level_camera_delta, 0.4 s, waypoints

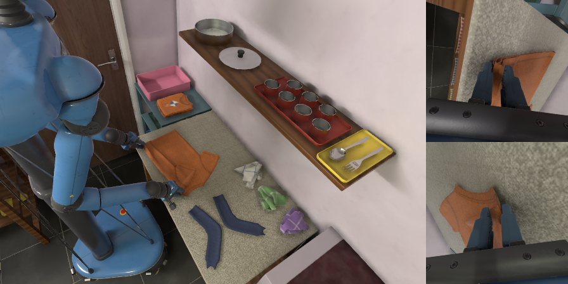R -86 1117 640, 49 77 41, -59 64 -49, 18. L -338 1118 943, 49 77 42, 59 -64 49, 18. Base. Camera 1147, 5 75 66, 100 -7 0

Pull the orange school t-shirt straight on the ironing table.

R496494496500500501500 L495493496500501500500 B500500500
